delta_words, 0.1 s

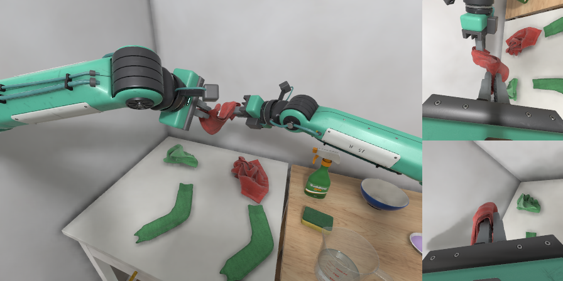R 66 257 576, -69 27 67, 63 68 37, 4. L -16 199 447, 45 56 69, -31 83 -47, 6. Base. Head 12 32. Camera 1403, 0 53 85, 100 0 0

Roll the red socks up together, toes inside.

R right 2 down 1 away 4 tipnear 5 cw 1 tipleft 6 open 1 L right 8 down 18 away 1 tipnear 1 cw 2 close 1 B500500500
